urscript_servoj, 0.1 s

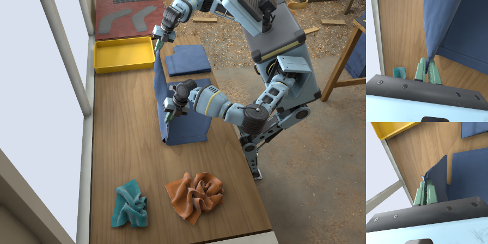R joints 137 18 -92 74 -93 82 -40, 656 -78 270, 41 4 -91, -90 -10 -42, 4. L joints 127 57 -93 97 -103 76 -42, 615 347 165, 41 4 -91, -90 -10 -42, 8. Torso joints 378. Base. Camera 604 1267 1198, -4 -66 -75, -100 6 0
servoj([2.3949, 0.3097, -1.6098, 1.2883, -1.6277, 1.4354, -0.6900]) # right
rq_move(246) # right
servoj([2.2119, 0.9904, -1.6153, 1.6919, -1.8042, 1.3316, -0.7295]) # left
rq_move(236) # left
set_torso([0.378])
set_base([0.000, 0.000, 0.0000])

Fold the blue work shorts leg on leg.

servoj([2.4012, 0.3304, -1.6080, 1.3450, -1.6294, 1.4418, -0.6540]) # right
rq_move(241) # right
servoj([2.2117, 1.0147, -1.6134, 1.7295, -1.8142, 1.3296, -0.7146]) # left
rq_move(245) # left
